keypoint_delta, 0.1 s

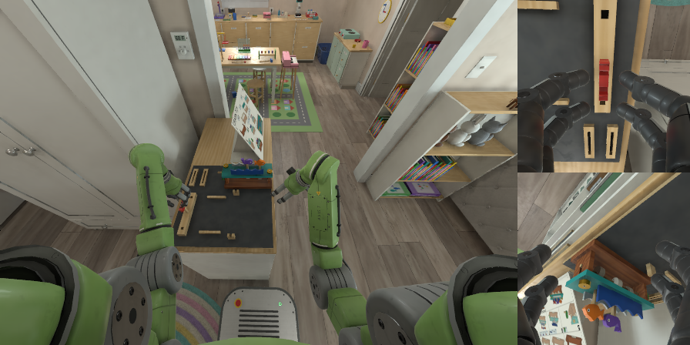R 106 586 383, -24 91 35, -71 8 -70, 100, tips 18 -58 147, 18 58 147, -18 58 147, -18 -58 147. L -326 610 341, -1 100 0, -100 -1 1, 27, tips 18 22 146, 18 -21 146, -18 -22 146, -18 22 146. Base. Camera 748, -1 78 62, 100 1 0

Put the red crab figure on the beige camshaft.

R500500500503499503497500496t500500500i500501500m500500500r500500500 L500502500t500501499i500500500m500500500r500500500 B500500500
